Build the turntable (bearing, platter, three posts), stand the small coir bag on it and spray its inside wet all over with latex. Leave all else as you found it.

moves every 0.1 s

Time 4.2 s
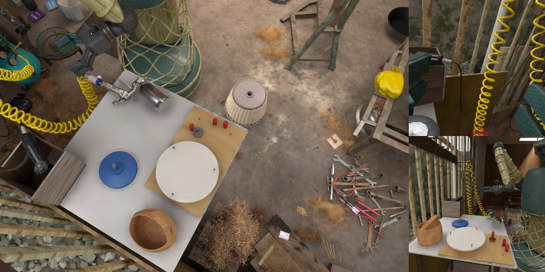C569 R387692389418519446446508584112e363583433

R500500501
R502498501501495500500e507496504
R505495499504488501500e512484516
R509493499506483501500e503485516
R513494498507482501500
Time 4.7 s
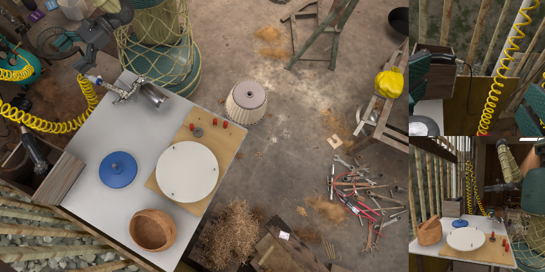C569 R390690388429521432431502573112e366576440

R517499494507482501500
R521502492507482501460
R526504492506482501460
R530506492506482501460
R533509490507481500460
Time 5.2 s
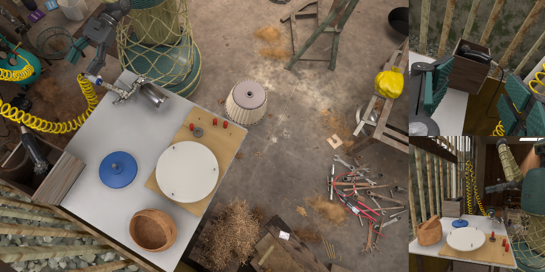C569 R403692383454529416411493546064e362574444

R535511488507481500483
R536512488506482501500
R540514488507482501500e501513485
R542516487507481501500e501514484
R542518487506481501500e500517481
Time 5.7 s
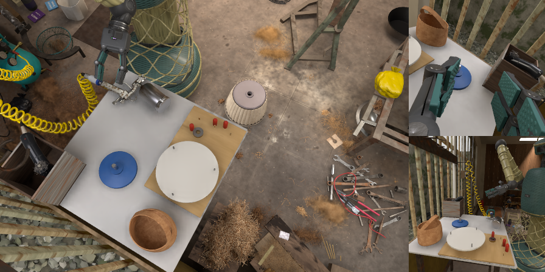C569 R424699376484540410402487512054e363576440

R542519486507481500500e500520479
R543520486507482500500
R544520486507482501500
R544521486507481501500
R542521486507481500500e499525477
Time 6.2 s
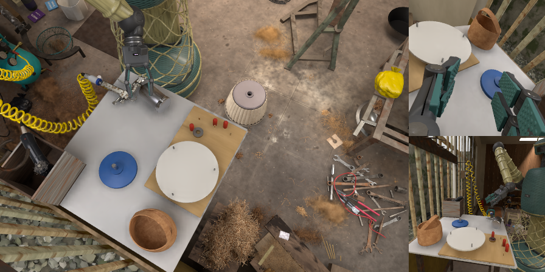C569 R448709368513551415404485477054e365584432

R541522487507481500500e501526477
R541522487506481500500e502527477
R539522488506481500500e502528477
R537521488507481501500e501528478
R534521489507482501500e502528478
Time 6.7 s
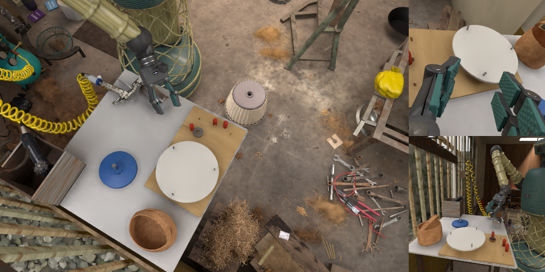C569 R469721361538561431418488444054e367594424

R532521490507482501500e504528479
R529521491507481501500e505527481
R525519493507481500500e505526483
R520518494507482500500e506525484
R516516495507482501500e506524484
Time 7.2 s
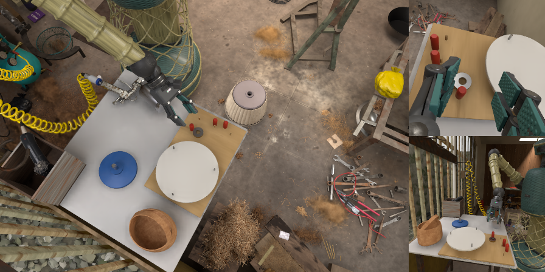C569 R483731357557569456442495418054e370603418

R512515497507482501500e506523485
R507511498505487500500
R503505500502494500500
R501501501
hold
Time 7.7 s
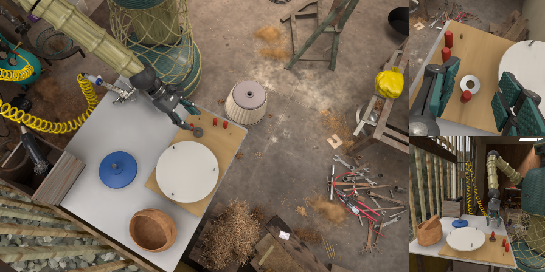C569 R486734356562572469456499410054e371607415

hold
hold
hold
R500501502
hold
hold
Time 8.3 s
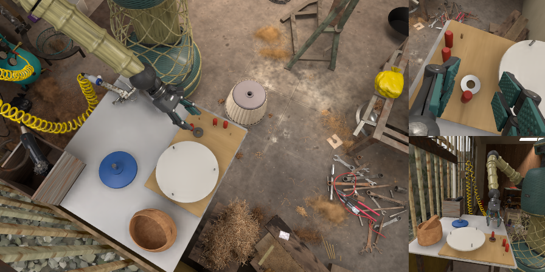C569 R486735356562572469456499410054e371607414

hold
R507515497501500500500
R514530494
R516536493
R514530493
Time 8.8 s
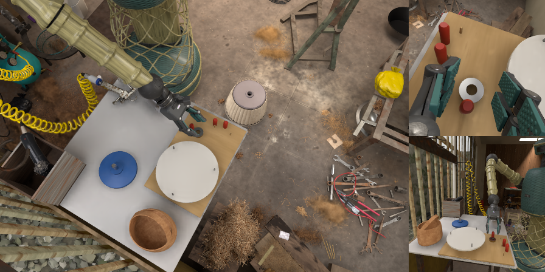C569 R491746353562572470456500410054e376616410

R511523496
R509519497
R505512499
hold
hold
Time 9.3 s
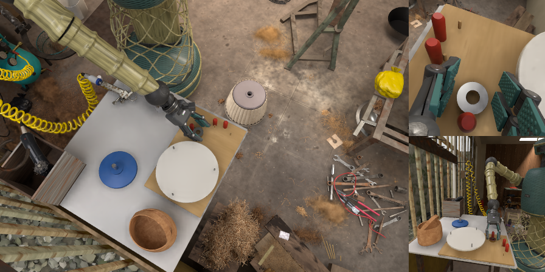C569 R495753352562572469456500410054e379625406

R499500501
R500501500500500500477
hold
hold
hold
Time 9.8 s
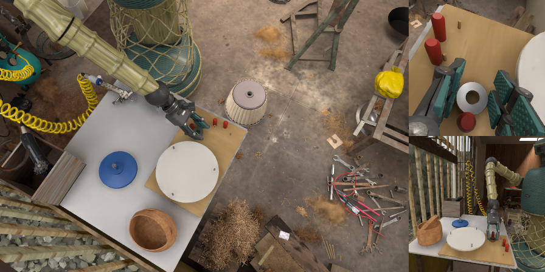C569 R495753352562572470456500410041e379625406

hold
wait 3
R501489500
R502477499
R500468499500503500500
R495466498500507500500
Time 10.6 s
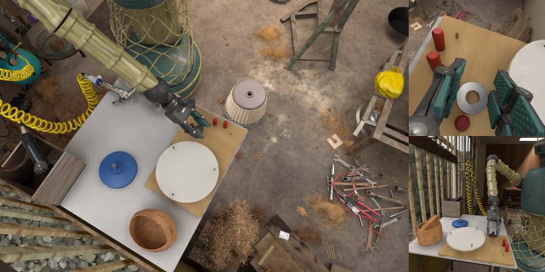C569 R495745351562572468454500411041e380617410

R479470494500511500500
R463476492500513500500
R454482490500513500500e483485508
R450487488500512500500e482489506
R451491488500511500500e480494503
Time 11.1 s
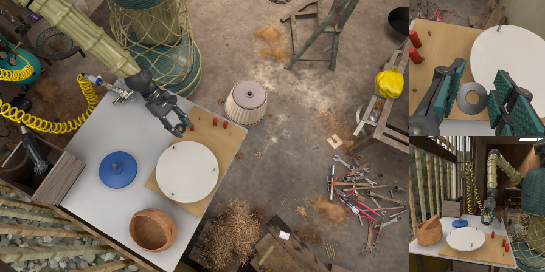C569 R476732346554572456436501423041e371603417

R451493488500510501500e478497502
R449495487500510501500e478499501
R450497487500509500500e480501500
R452497487500509500500e481502500
R450498486500509501500e482503500
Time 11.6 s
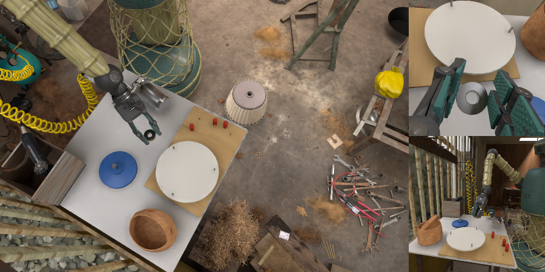C569 R449729338545572447423501436041e355599421

R450499485500510501500e484504499
R451501484500510500500e487506498
R453504483500511500500
R455506481500512501500
R463510478500515501500
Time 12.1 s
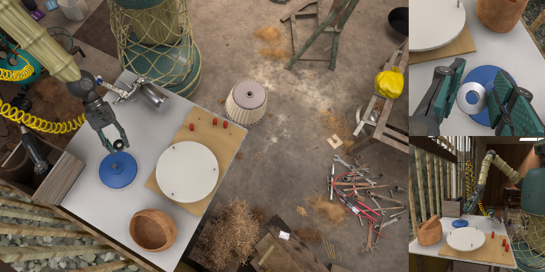C569 R423730328533572439412500452041e343598423

R473513477500516500500
R486510486499511501500
hold
R501500502
hold
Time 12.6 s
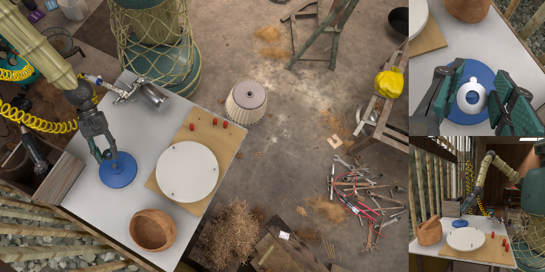C569 R415733322523572435406500467041e345600421

hold
hold
R503503494
R506506485
R507508482
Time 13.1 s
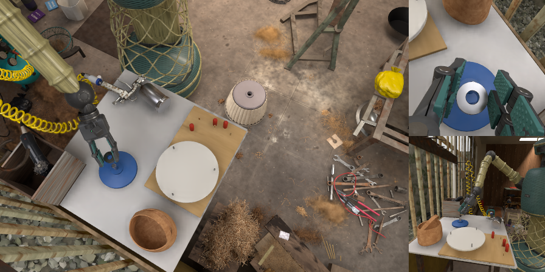C569 R417735318523572435406500466041e348602420

R506508484
R503508491
R501512498
R500519502
R499524502e503529483
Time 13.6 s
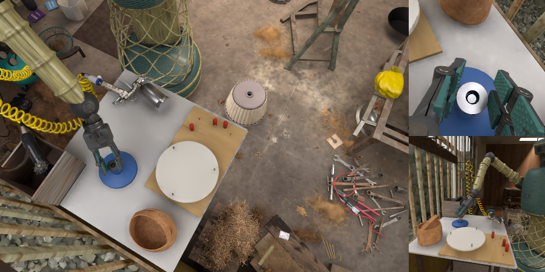C569 R418741314523572435406499466041e350608415

R500522501500500499500e504528484
R500516501e506523487
R500507501e508516490
Re510512492
hold
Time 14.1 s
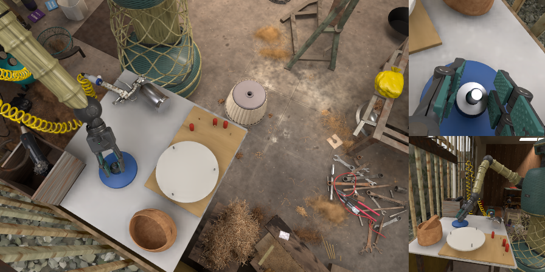C569 R418748314524572435406500466041e348614412

hold
R500503501500500500519
hold
hold
R499499501
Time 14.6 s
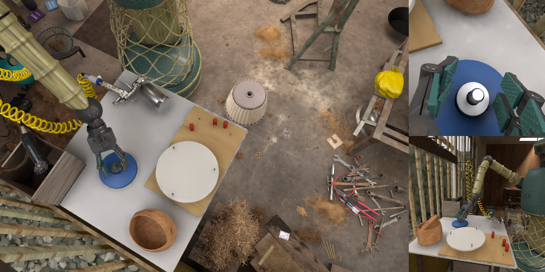C569 R419749313524572435406500466060e348615412

hold
hold
hold
R497485509500499501500
R495471516500497501500
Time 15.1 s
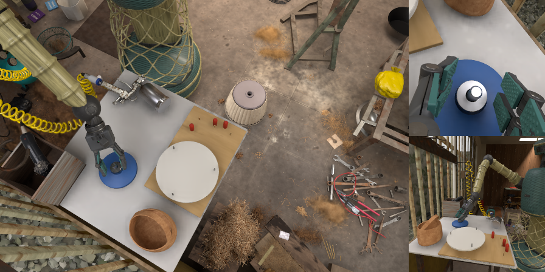C569 R418744315524572435406500465060e348612414

R497474515498492503500
R500488509497486506500
R502496504497483507500
R503495505496482507500
R505494507496483506500
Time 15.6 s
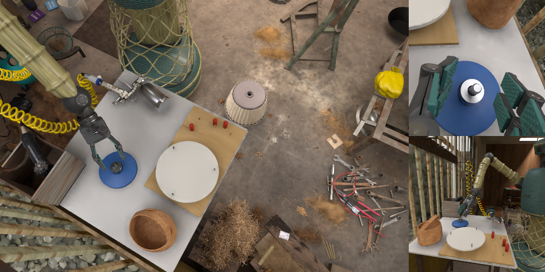C569 R418737320534571438420487441060e343606418

R506495507495483506467
R507497506495483506500
R507498506494483506500
R508497506494483506500
R510498507494483505500
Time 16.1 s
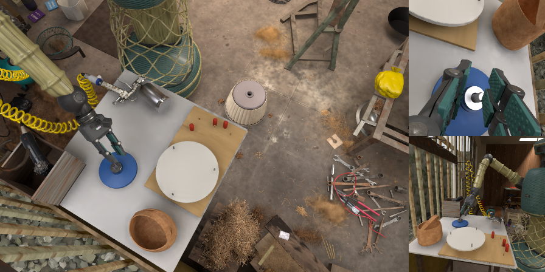C569 R422735322544570444445472422027e336607419

R511498507493483505500
R510499507493483505500
R512499506492483504500
R512500506492483504500
R512500507491483504500
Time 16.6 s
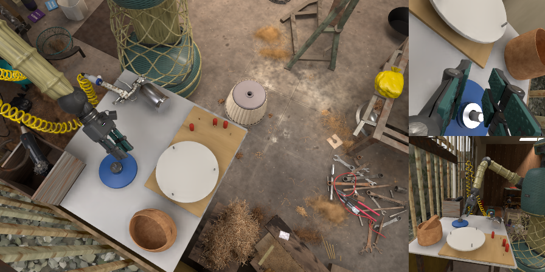C569 R428735325555566450475456414027e329614418

R512500506491484504500
R512501507491484504500
R513501506490484504500
R512502506490484503500
R512502506490484503500
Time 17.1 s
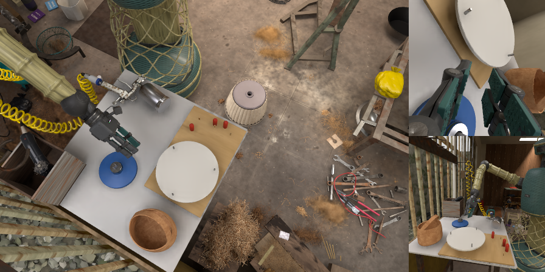C569 R435736328565562457504440420027e322623416

R511504505490484503500
R512504506489484502500
R511504506488485502500
R510504505488485502500
R510505505488485501500
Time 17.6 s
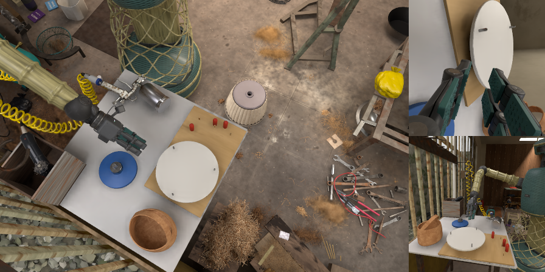C569 R441738331574557464529426440027e314637413

R509506504488485501500
R508506504488486501500
R508506504487486501500
R507506504487486500500e487563497
R505507503487486500500
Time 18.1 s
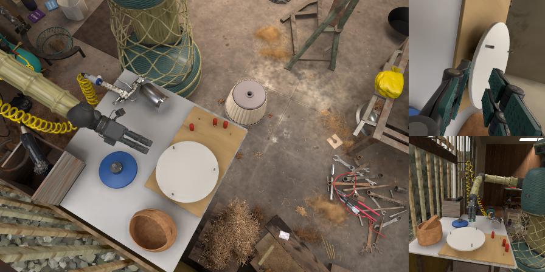C569 R445742332582551473544415472027e304663413

R503508503487486500500
R502507502487488500500
R502504502492493499500
R501501501497497499500
hold
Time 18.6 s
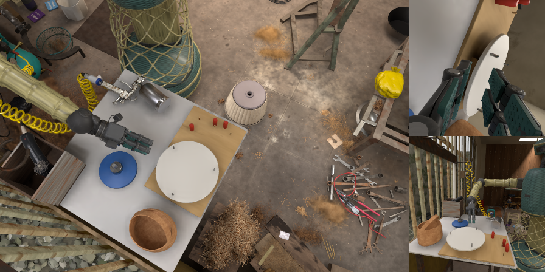C569 R445744332585547478546412488027e301676414

hold
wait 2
R501499502
R502499503
R502499502
hold
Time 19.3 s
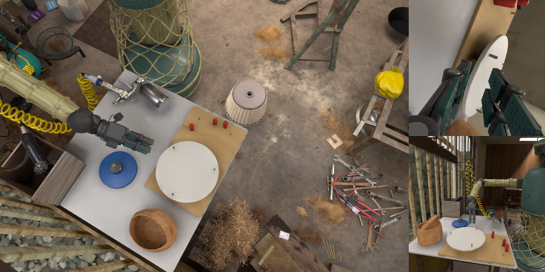C569 R446743333585547477545412488027e301676414

hold
hold
R505504499498504495500
R509509496495508490500
R509514495495510488500
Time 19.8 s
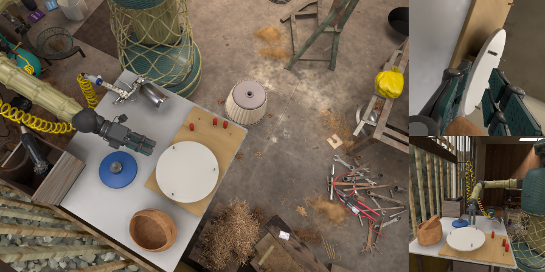C569 R448746331587538469536408488027e301683414

R509512494495510488500
R511511495494509488500
R511510495494509488500
R514510493496507491500
R518508491498504495500
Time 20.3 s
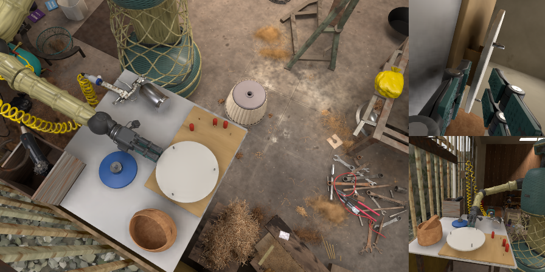C569 R454751327587519455517402492027e303712419

R521505490
R521504492499501499500
R512502495
hold
R500499501
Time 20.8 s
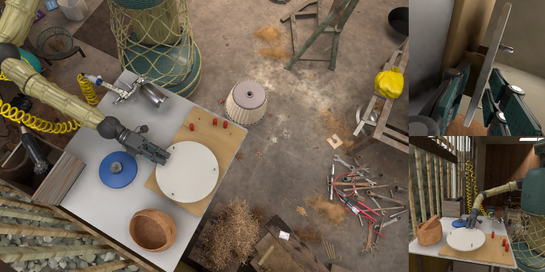C569 R460753324587517453515401492027e310718417

hold
R501499501500500500473
hold
hold
hold
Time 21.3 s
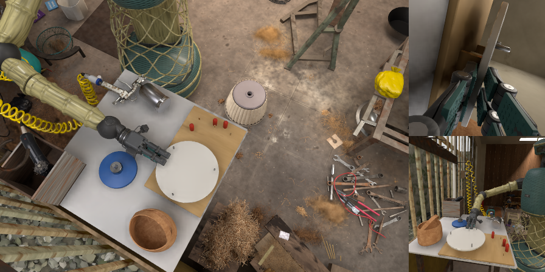C569 R461752323587516453514401492012e310718417

hold
hold
hold
hold
R502497502499500499500
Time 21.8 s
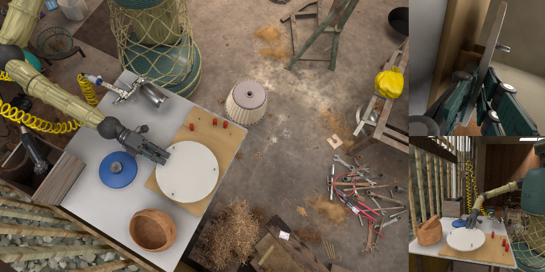C569 R461751323587513453511401494011e311723419

R502490502496500494500
R501484502495500493500
R499475502496500494500
R494464502496501494500
R485463504497503496500
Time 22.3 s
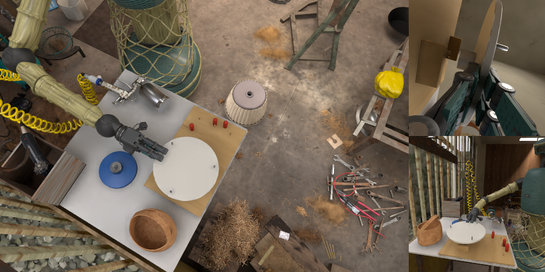C569 R459740324587499451500400500009e312737426

R473467504499504498500
R465471506499504498500
R460478507498503498500
R458484508498503498500
R455488507499503498500
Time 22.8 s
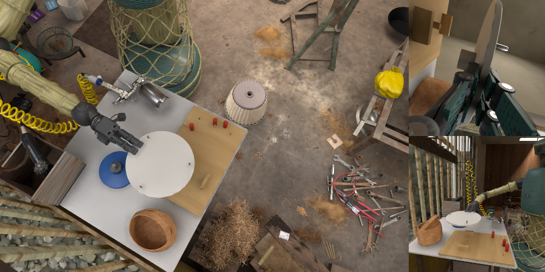C569 R438728327583499445499400501009e293724431

R455490508499503498500
R456492508498502499500
R455496507498503499500
R455499507499504498500
R455502508499504498500
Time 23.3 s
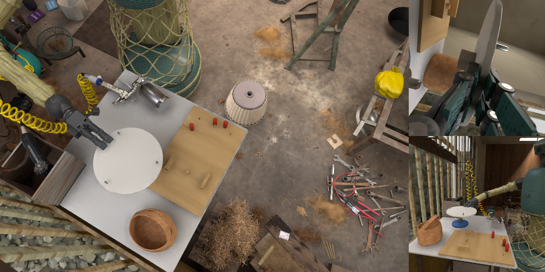C569 R412727330580499440499400500009e277723446

R458508507498504499500
R463518506498505499500
R474520504499504499500
R488511502499502499500
R498501501
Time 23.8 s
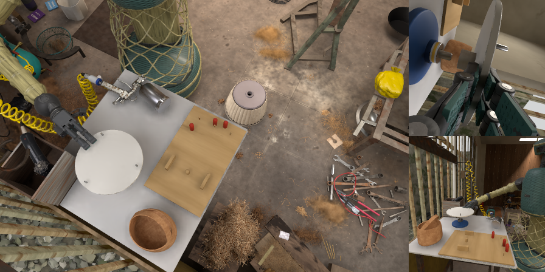C569 R397734332576499435500400501009e270731460

hold
R502498501498500498500
hold
R501499501498500498500
hold
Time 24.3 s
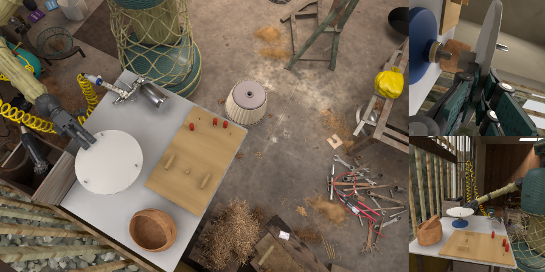C569 R397734332576498435499400502009e271733461

hold
R502505499498500497500
R503511497
R502513498
R501508500498501498500
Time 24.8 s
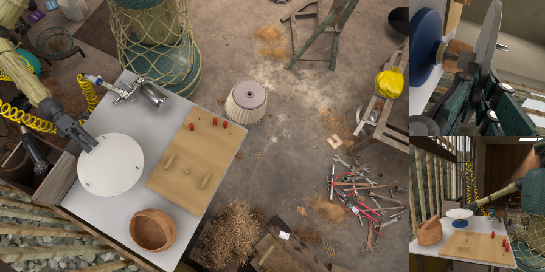C569 R398738331576496435497400502009e275740462

R502510502
R502513501
R502515500
R502515500
R503514500
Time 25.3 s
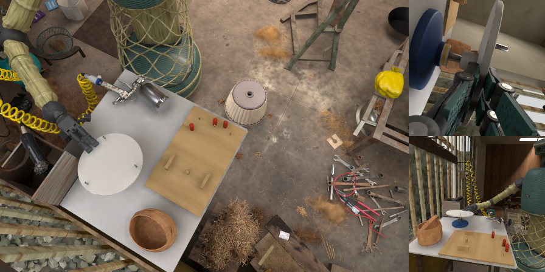C569 R397742331576489436491401508009e283755468

hold
hold
R504503499
R504495499
R503489500
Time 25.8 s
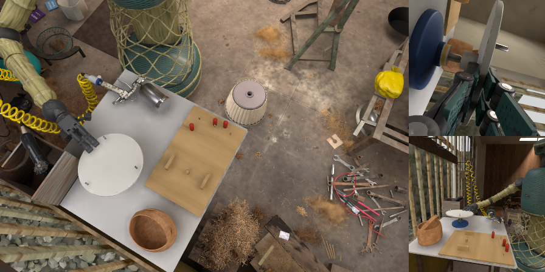C569 R398740331575494434495400504009e279750466

R500485501
R499482503500499501500
R499482505
R500487504499500500500
hold
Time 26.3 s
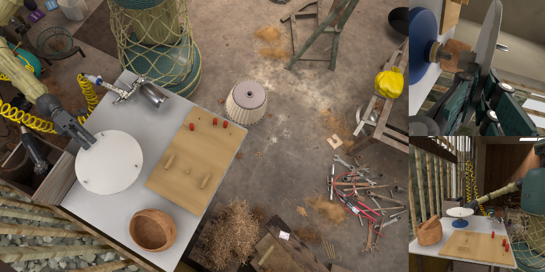C569 R397734332576498435499400502009e271734461

hold
hold
hold
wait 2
R501497501
hold
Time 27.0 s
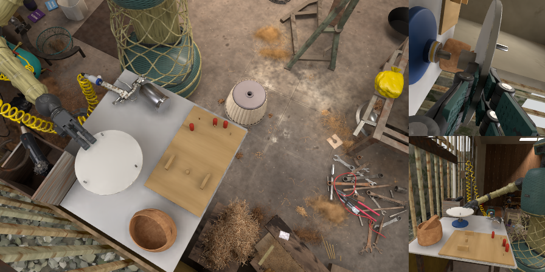C569 R398734332576498435498400502009e271733461

hold
hold
R501505500498500498500
R501511499498500497500
R501513500
R501509500499500498500
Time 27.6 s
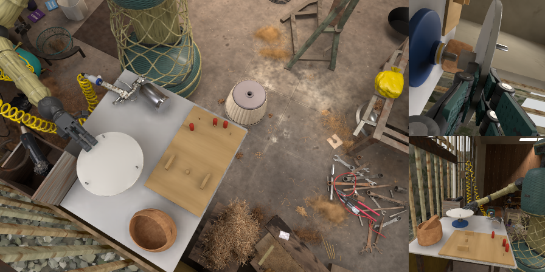C569 R398738331576496435497400502009e274740463

R502510501
R502512501
R503515501
R503513500
R502503500
